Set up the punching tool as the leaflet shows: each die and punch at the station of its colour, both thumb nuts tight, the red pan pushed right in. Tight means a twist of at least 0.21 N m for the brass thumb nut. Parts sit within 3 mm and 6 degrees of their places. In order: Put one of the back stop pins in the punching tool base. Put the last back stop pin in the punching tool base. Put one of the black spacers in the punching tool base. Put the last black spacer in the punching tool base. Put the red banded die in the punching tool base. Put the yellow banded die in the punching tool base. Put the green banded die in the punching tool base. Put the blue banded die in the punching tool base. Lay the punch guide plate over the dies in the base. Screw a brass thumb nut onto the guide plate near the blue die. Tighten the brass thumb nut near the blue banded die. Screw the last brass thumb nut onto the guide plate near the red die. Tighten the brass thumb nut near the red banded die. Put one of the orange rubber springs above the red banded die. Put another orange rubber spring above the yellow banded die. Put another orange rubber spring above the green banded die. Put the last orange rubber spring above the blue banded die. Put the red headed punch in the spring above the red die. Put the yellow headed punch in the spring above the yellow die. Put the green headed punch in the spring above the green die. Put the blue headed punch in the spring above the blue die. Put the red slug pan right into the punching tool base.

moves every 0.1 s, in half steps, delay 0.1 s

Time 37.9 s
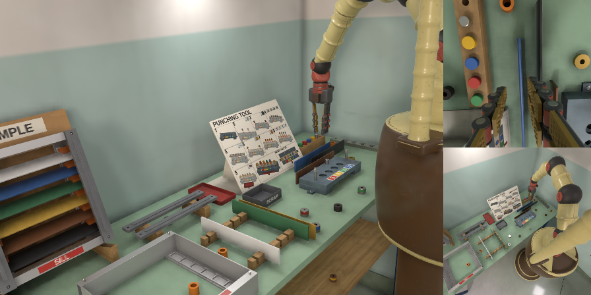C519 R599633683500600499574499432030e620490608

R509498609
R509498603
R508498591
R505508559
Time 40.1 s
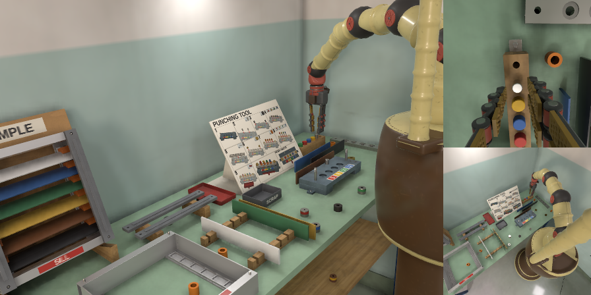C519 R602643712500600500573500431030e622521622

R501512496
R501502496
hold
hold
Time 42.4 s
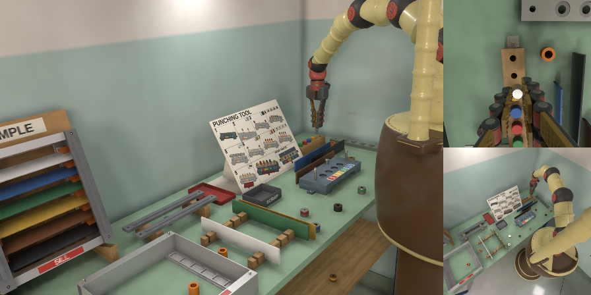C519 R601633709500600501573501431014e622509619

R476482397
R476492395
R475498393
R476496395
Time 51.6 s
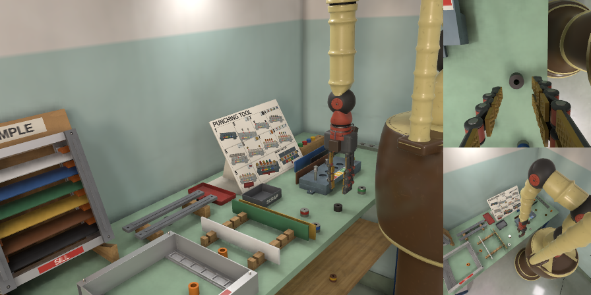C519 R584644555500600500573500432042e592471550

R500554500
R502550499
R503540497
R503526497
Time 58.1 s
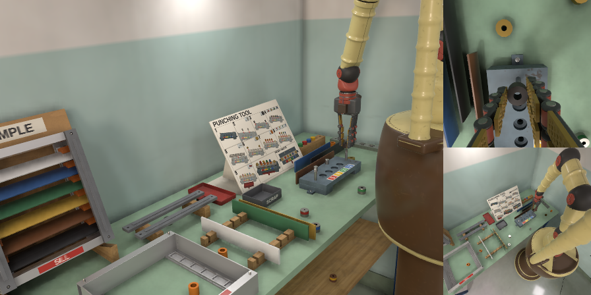C519 R615636640500600500573500432026e627473593

R503508495
R501508498
R502508499
R502506499
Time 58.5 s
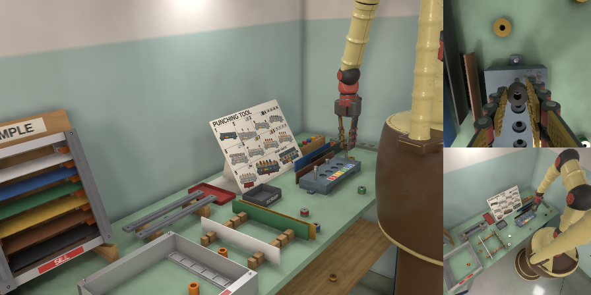C519 R615638640500600500573500432026e627475594

R502502499
hold
hold
hold
R499502498
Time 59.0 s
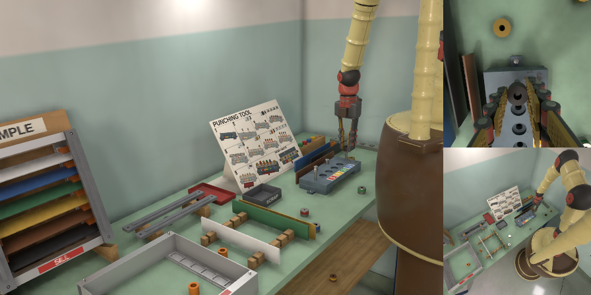C519 R615639640500600500573500432026e627476594

R499510498
R499520498
R501528498
R501532498
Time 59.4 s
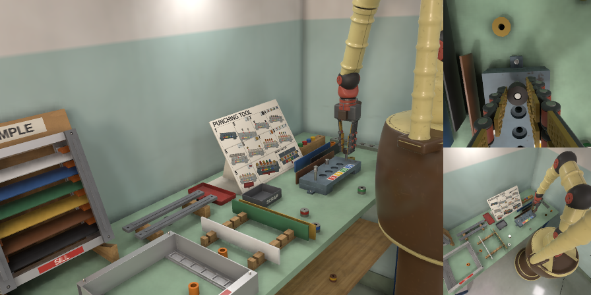C519 R615643640500600500573500432026e626478596

R501530498
R501522498
R501514498
hold
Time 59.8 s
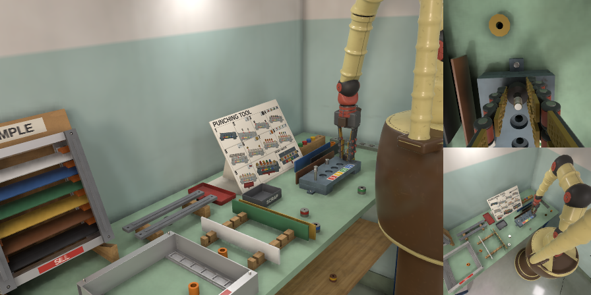C519 R615650640500600500573500432026e626484599

R501498498
hold
hold
R501498498500500500516
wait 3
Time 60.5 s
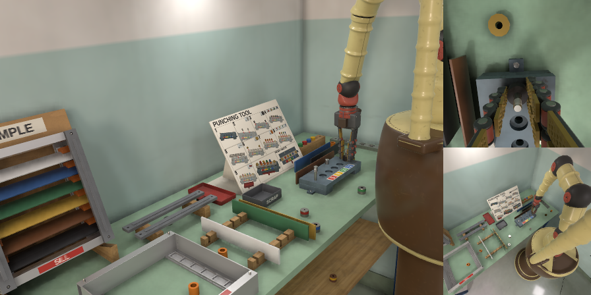C519 R615650640500600500573500432026e626484599

hold
hold
hold
hold
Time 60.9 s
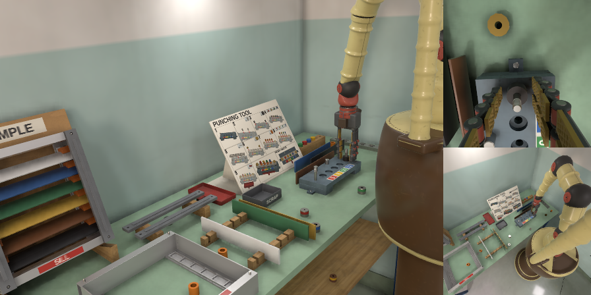C519 R615650640500600500573500432043e626485599

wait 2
R499476498
R499452498
R499424502
R496416507
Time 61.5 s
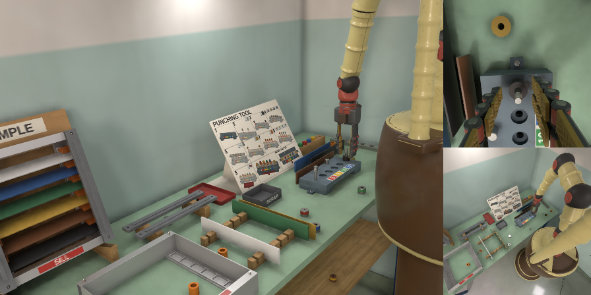C519 R615644640500600500573500432043e626481597

R477436537
R457468565
R446490585498500501500
R443496590
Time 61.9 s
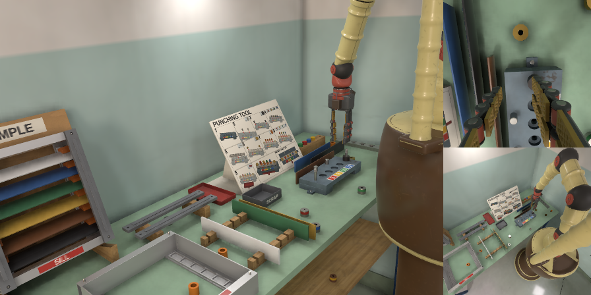C519 R607633652500600500573500432043e624476596

R447496587
R448496582
R448494582
R448496582
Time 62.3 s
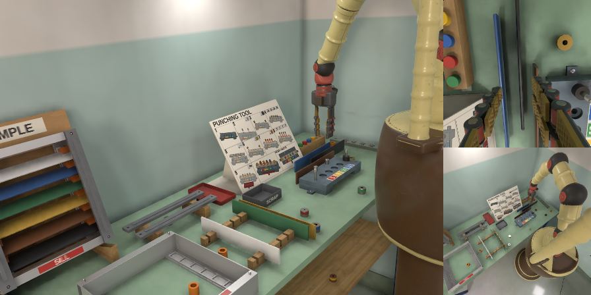C519 R597633669500600499573499432043e619483602

R450496577
R456498568
R468496550
R480496532
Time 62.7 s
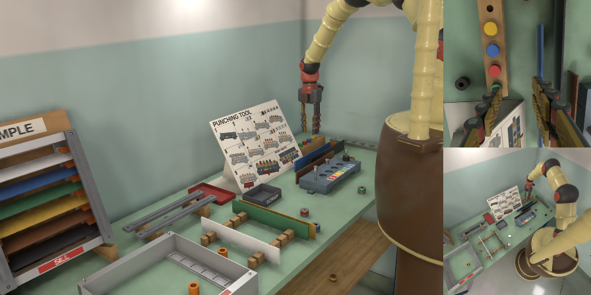C519 R587633685501600499573499432042e614494608

R490496517
R494496510
hold
hold
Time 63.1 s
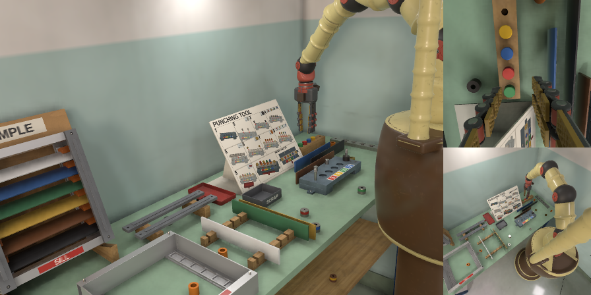C519 R584633689500600500573500432043e613498610

hold
R497500503498514501495
R491504506498530501500
R487510512496546501500
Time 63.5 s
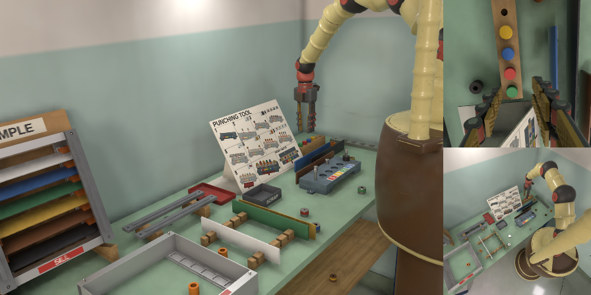C519 R583633690500600499568500427043e613499611

R483512515496558501500
R480512518494564502500
R479512516494566502500
R480512518494566502500
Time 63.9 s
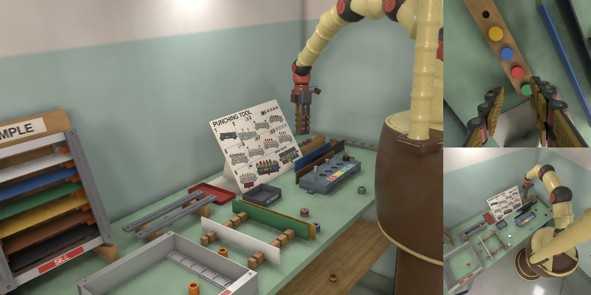C519 R579637693498600496531496405038e611506614

R478512518494568500500
R476512519494568500500
R472512518493566498500
R468512519493560498500
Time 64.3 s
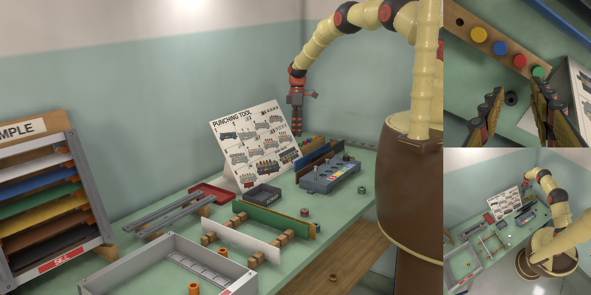C519 R574640698495600492481491402037e610515617

R464510520493552498500
R467506515496538499500
R472502512500524500500
R481498505500512500500
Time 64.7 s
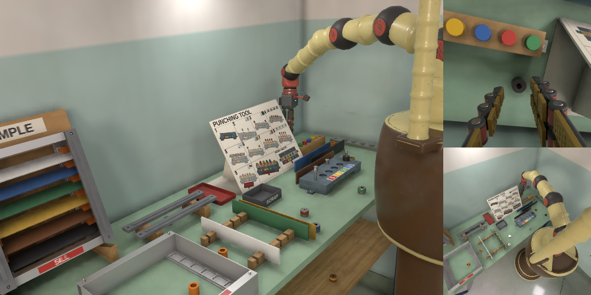C519 R566643703494599490448488416038e606530619

R490496501
R498496499
hold
hold
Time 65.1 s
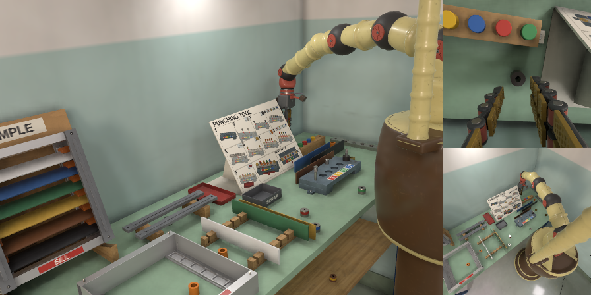C519 R564643703494599489446488417038e605533619

R503496495
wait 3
R504494493
hold
hold
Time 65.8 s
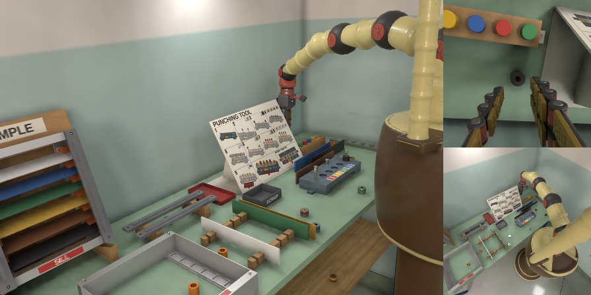C519 R564643703494599489446488416038e605533619

hold
hold
R502514493
R503534489
R503548487
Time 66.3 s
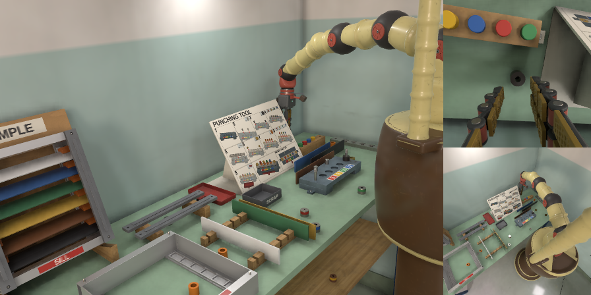C519 R564644703494599490446488416038e605533619

R499546490
R499544490
R499540490
R500528492
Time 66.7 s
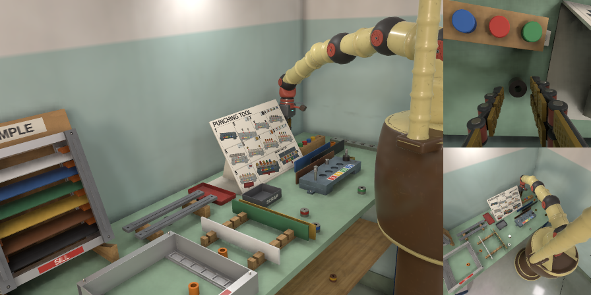C519 R564655701494599489446487416038e605542619

R502516491
R503502495
R504498493
hold
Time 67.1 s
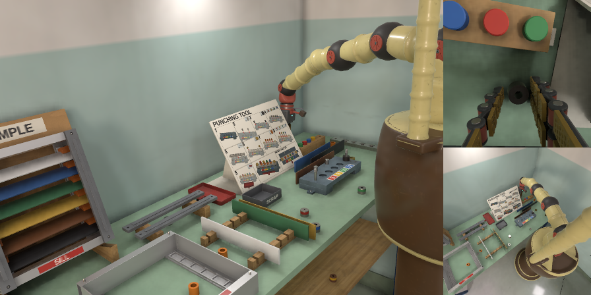C519 R563660701494599489446488416038e605547619

hold
R502496493500500500463
hold
hold
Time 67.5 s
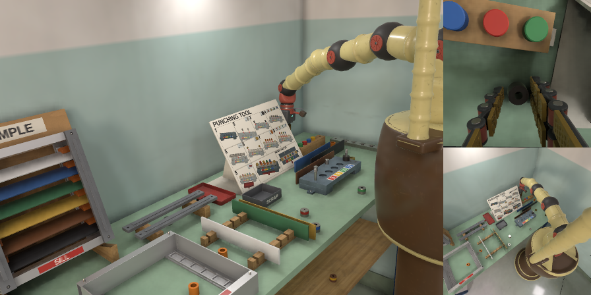C519 R563660701494599489446488416038e605548619

R505494495
hold
hold
hold
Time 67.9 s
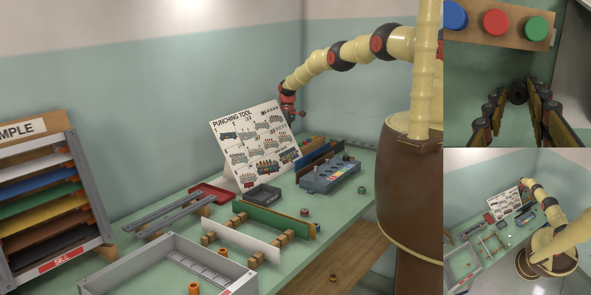C519 R563660701494599489446488416028e605548619

hold
hold
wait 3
R504496493
hold
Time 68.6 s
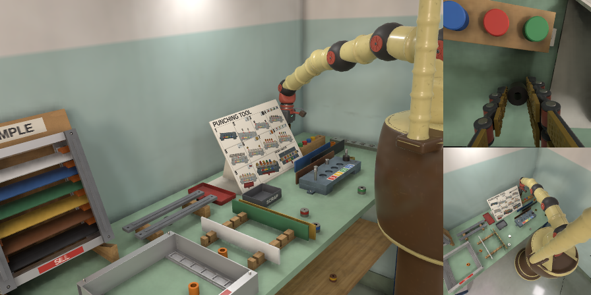C519 R563660701494599489446488416026e605548619

hold
R507470494
R508442498
R507406504
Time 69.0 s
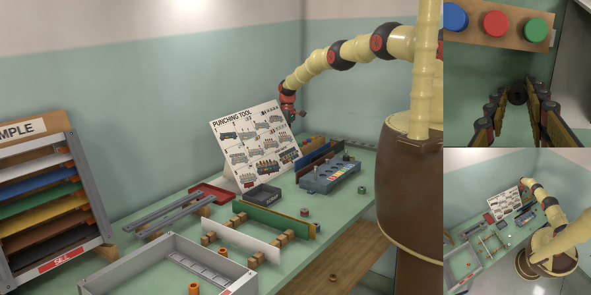C519 R564659701494599489447487416026e605545619

R513392503
R531392500
R553408488500500500500
R567444465501494502500
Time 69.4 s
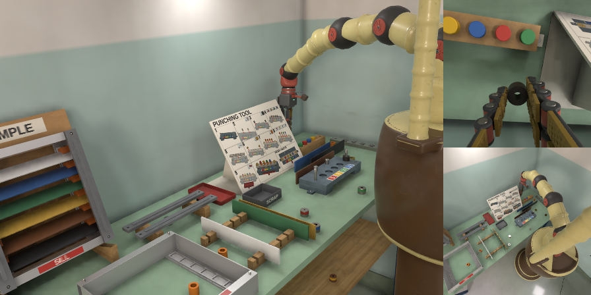C519 R566639702494599490447488416026e607525619

R571474442500488500500
R556494415502478499500
R530494397504470499500
R513494385506464498500
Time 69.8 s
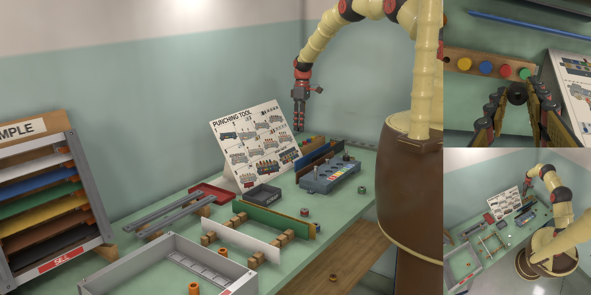C519 R581632688493599492457490410026e613498611

R508494384504462499500
R511494385504462499500
R511496385504464499500
R511496385504464499500
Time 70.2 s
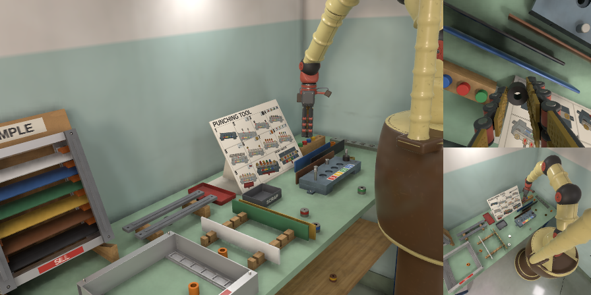C519 R582632666496600495480494402026e612486602

R511496385502464499500
R513496387502462499500
R511498387504462499500
R509498386503462497500
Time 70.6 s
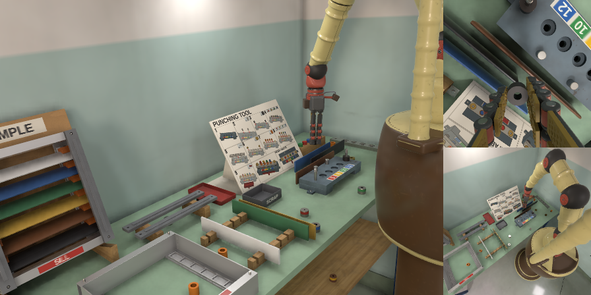C519 R584632642497600497507497400026e611475591

R505496387501460498500
R497496387501456498500
R489496389500452500500
R475496397500450500500
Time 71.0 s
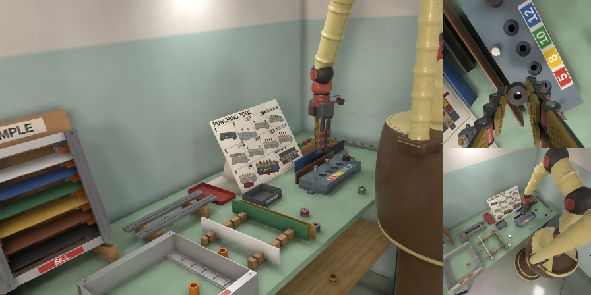C519 R584632618500600500537500407026e608468579

R464496410498450501500
R465500433498458501500
R475504453498468501500
R487508475498482501500
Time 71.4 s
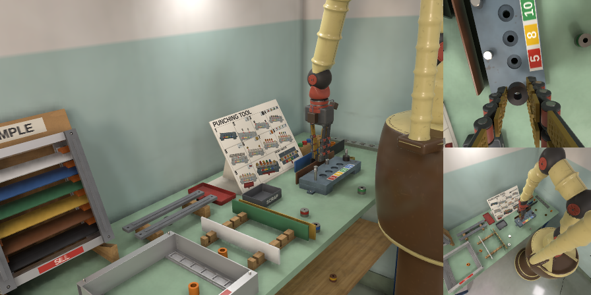C519 R577632598500600501567500426026e602465569

R495510491498492501500
R501510498
R502506499501500502500
R502502499
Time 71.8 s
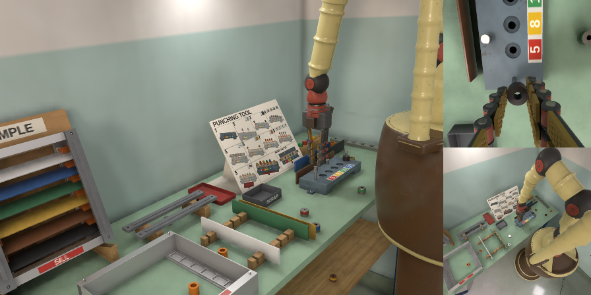C519 R575635595500600500574499432026e599467568

hold
R503498497
hold
hold
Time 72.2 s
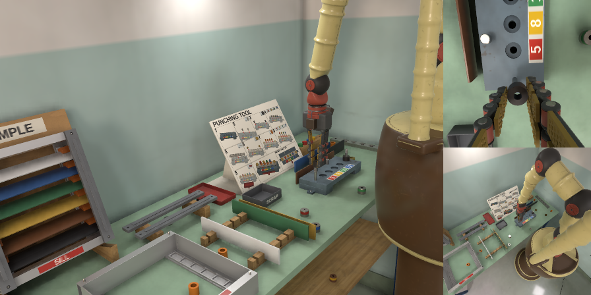C519 R575636595500600500574500432026e599468569

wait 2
R502496499
R501496502
R501498504
R503498503
hold
